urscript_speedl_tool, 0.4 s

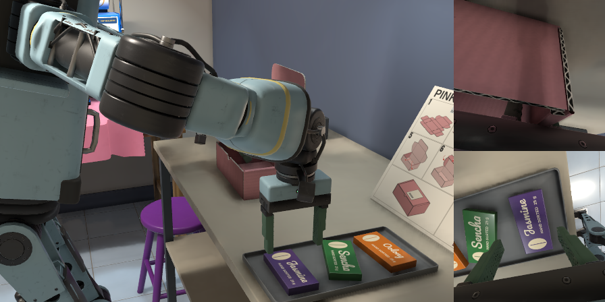R 112 426 737, 1 100 1, -96 1 -28, 81. L 49 470 1292, 49 86 16, -30 0 95, 17. Base. Camera 494, 0 33 94, 100 1 0

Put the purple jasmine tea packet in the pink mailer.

speedl(in_tool([0.006, 0.001, 0.004, -0.01, 0.00, -0.02]), a=5) # right
rq_move(67) # right
speedl(in_tool([0.000, 0.000, 0.000, 0.00, 0.00, 0.00]), a=5) # left
rq_move(218) # left
set_base([0.000, 0.000, 0.000])
